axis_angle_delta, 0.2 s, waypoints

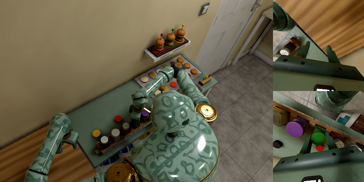R 339 -74 99, 0 0 -100, -60 80 0, 45. L 397 315 156, 0 0 -100, 80 60 0, 56. Base. Camera -86 384 1144, 44 -44 -78, -62 -78 9

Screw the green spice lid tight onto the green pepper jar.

right position: 0.1 0.1 0.0; rotation: 0.00 -0.02 -1.00 28.9; gripper: 3.5
left position: 0.0 0.0 0.0
base: 0.0 0.0 0.0
